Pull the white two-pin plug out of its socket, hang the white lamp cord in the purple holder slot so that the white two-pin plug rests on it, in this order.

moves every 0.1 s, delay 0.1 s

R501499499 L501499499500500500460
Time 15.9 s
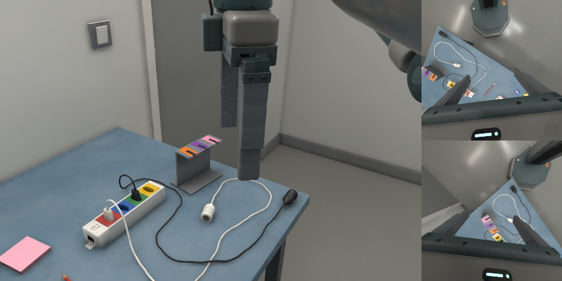C529 R526568455500600500513500401128e596510503 L511556344500600500513500401128e538502264

L500501501502500499460
L499503503505499498460
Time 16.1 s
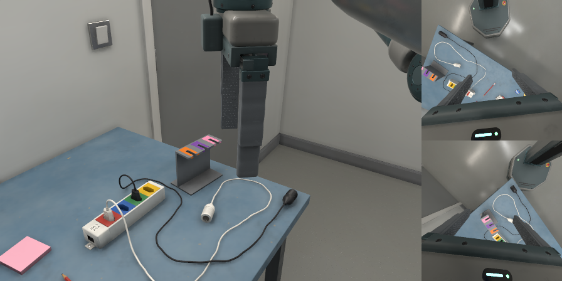C529 R526568455500600500513500401128e596510503 L511556344500600500513500401101e538502264

L496508508509497496460
L493512513514495494460
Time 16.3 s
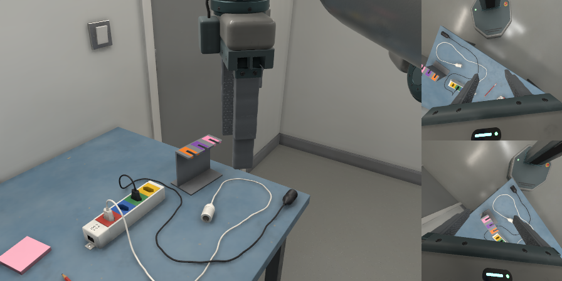C529 R526568455500600500513500401128e596510502 L510557345502600505514505401048e537505263

L490517520520493491480
L487521525525492488500
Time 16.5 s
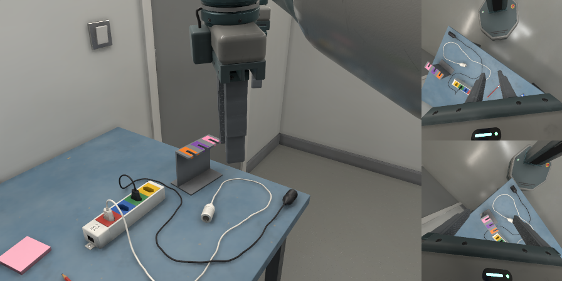C529 R526568455500600500513500401128e596510502 L508560348507599516518514403028e535510260

L484524529528489486500
L482524530529487485500
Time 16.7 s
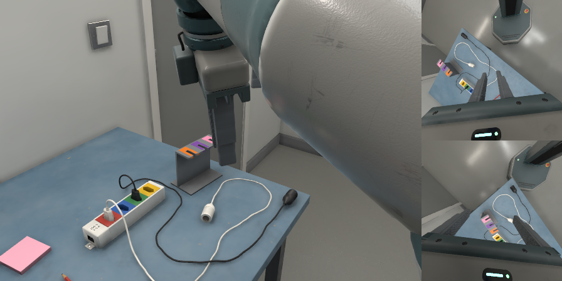C529 R526568455500600500513500401128e596510502 L505564353513594532526528407028e533520257

L482523530528485485500
L482522529528483485500
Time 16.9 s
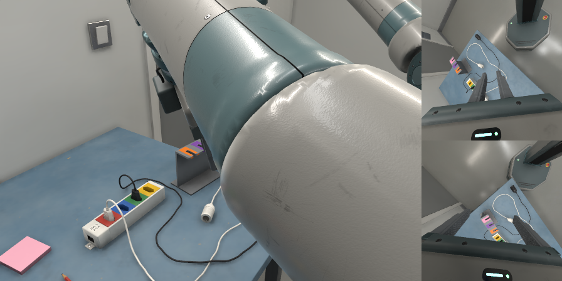C529 R526568455500600500513500401128e596510503 L503568358517588545534538414028e532525255

L482521529527482485500e498559485
Re498499499 L481521528526480485500e501559487
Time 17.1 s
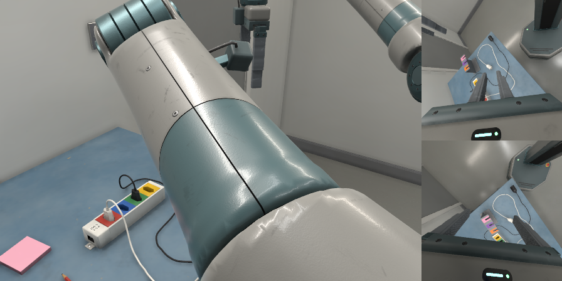C529 R526568455500600500513500401128e596510503 L499572363519577560546547425028e531536253

L479520527524479485500
L478520526523478484500
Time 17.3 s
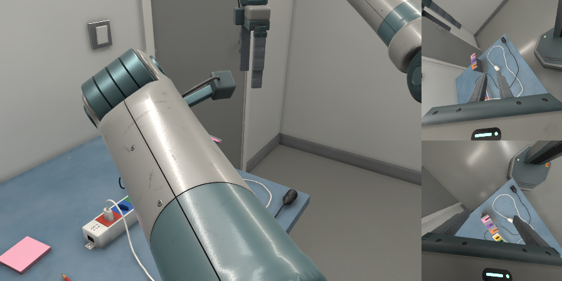C529 R526568455500600500513500401128e596510503 L494576369517562576562554442028e531551249

L478520525522477484500
L477521525522475484500
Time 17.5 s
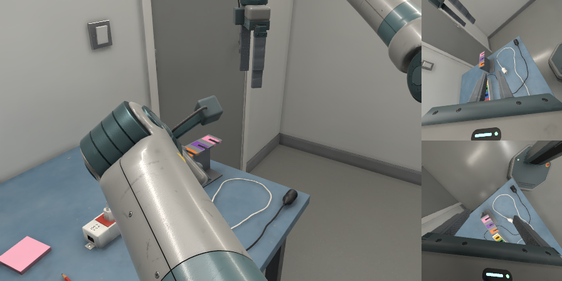C529 R526568455500600500513500401128e596510503 L491579373513553584571554455028e531556248

L477520524520475485500
L477520523519474486500
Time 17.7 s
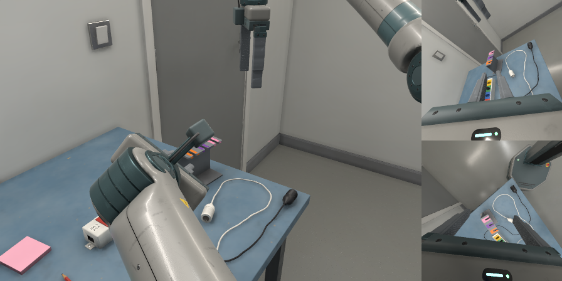C529 R526568455500600500513500401128e596510503 L487583377505541591582551473028e533565247

L477519520517475487500
L479518519515476488500
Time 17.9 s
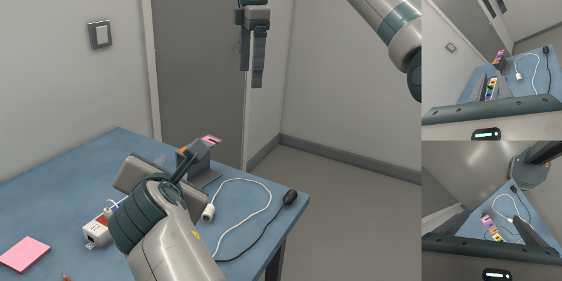C529 R526568455500600500513500401128e596510503 L481588382490529595590544496028e535576247

L482516516512479489500
L485513514510481491500
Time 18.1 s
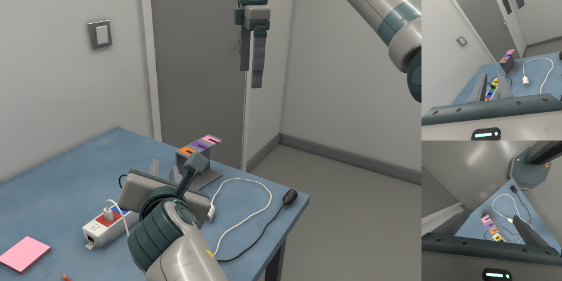C529 R526568455500600500513500401128e596510503 L478591384482524595592539508028e536577247

L488510511508484493500
L491508508507487494500
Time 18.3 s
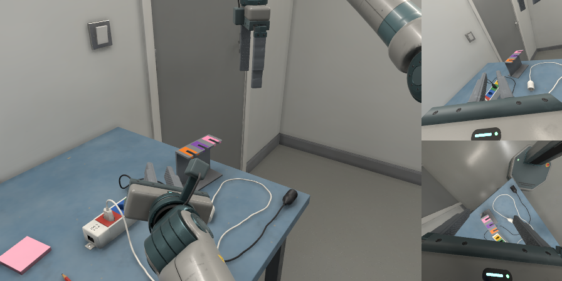C529 R526568455500600500513500401128e596510503 L475593387472519594592533520028e535576248

L492508507505489495500e486453518
L491508506504489495500e487456523
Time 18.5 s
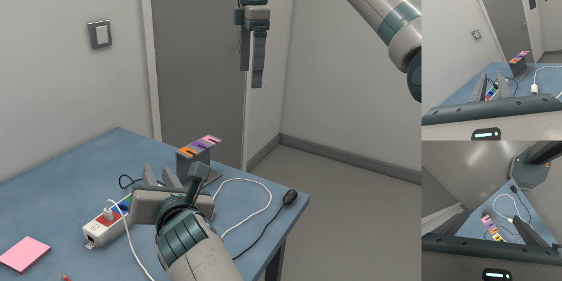C529 R526568455500600500513500401128e596510503 L473595388466516593592528529028e533568250

L489509507504487494500e488461528
R502499499 L487512507505485493500e489470533
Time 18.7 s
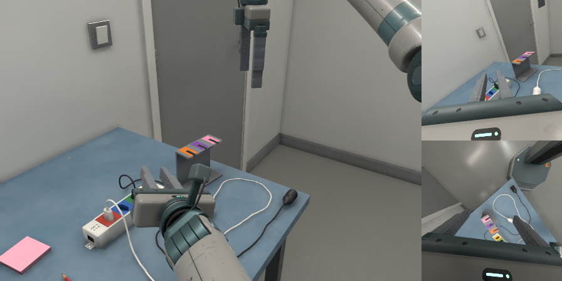C529 R526568455500600500513500401128e596510503 L471596390461515591590525535028e530560253

L485514509505482493500
L483517510505479492500
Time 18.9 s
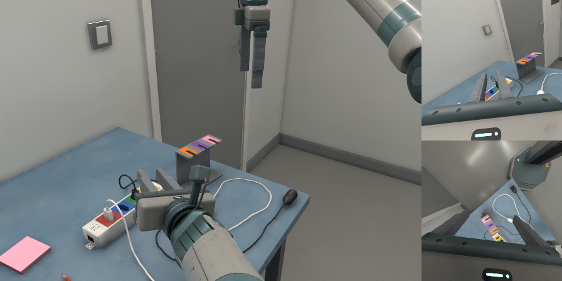C529 R526568455500600500513500401128e596510502 L469599391453514587588519544028e528555258

L480519511505476492500
L478523512505474491500
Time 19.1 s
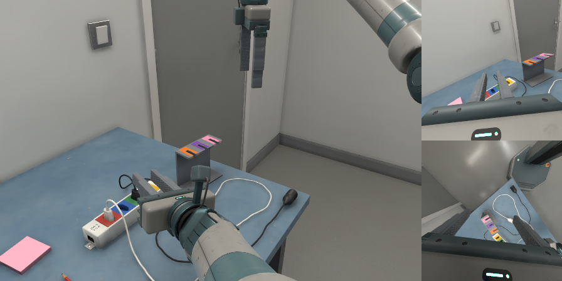C529 R526568455500600500513500401128e596510502 L464603393440514579580512559028e526551269

L479527512505474492500
L480532512504476493500
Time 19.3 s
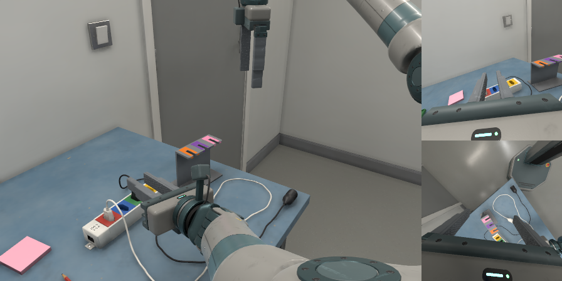C529 R526568455500600500513500401128e596510502 L460607396429514569571506571028e525553278

L483536510503481494500
L484538507502486496500
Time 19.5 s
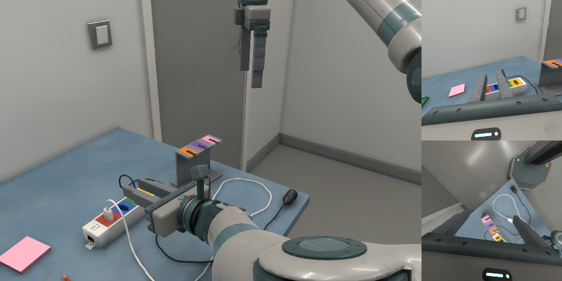C529 R526568455500600500513500401128e596510502 L457612397423516562563503578028e525555282

L486537502501491497500e505531525
L487532496
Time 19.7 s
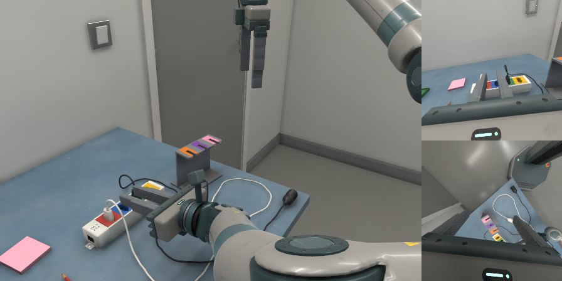C529 R526568455500600500513500401128e596510502 L454621398418517555556500583028e525564290

L488524491
L489516487
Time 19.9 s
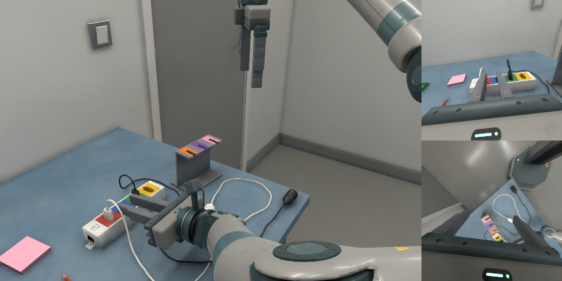C529 R526568455500600500513500401128e596510503 L451626397418517554555500584028e526568291

L491509487
L494503488
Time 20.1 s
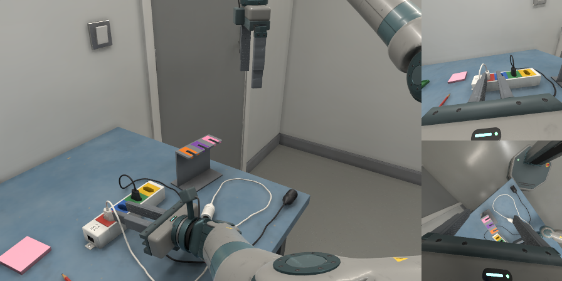C529 R526568455500600500513500401128e596510503 L450627396418517554555500584028e526569291

L497501492
hold
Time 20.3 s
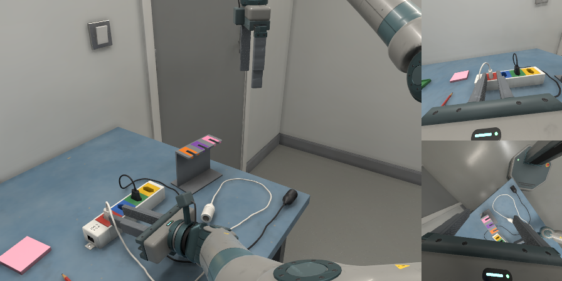C529 R526568455500600500513500401128e596510503 L448628393418518554555500584028e526570289

hold
hold
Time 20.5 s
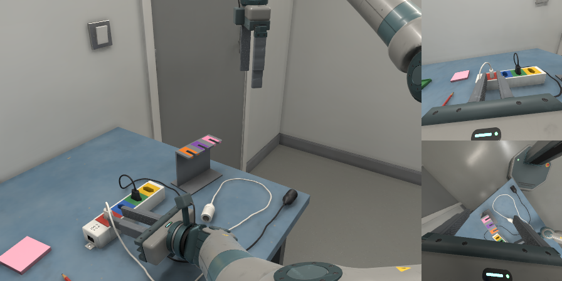C529 R526568455500600500513500401128e596510503 L448628393418518554555500584028e526570289

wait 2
L502498499
L503497498
hold
